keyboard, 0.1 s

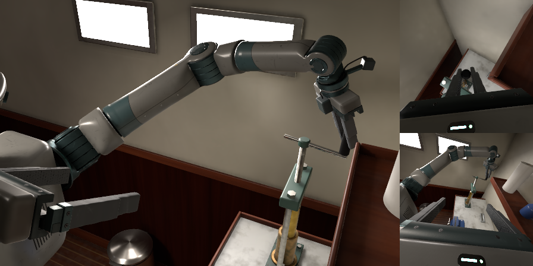R -151 332 400, 50 49 72, 84 -8 -53, 128. L 385 501 797, 42 90 10, 22 0 -97, 26. Camera 1921, 0 52 86, 100 0 0

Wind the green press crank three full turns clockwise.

L> a21 s9 x26
